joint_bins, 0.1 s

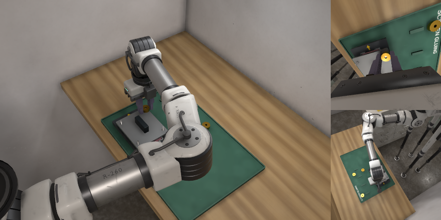R joints 8 96 -93 97 -85 87 -9, 647 341 53, 0 0 -100, 99 13 0, 25. Torso joints 632. Base. Camera 399 -345 819, 29 62 -73, 91 -41 1

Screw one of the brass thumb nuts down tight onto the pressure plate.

128 129 127 128 129 127 170 43 128 128 128 128
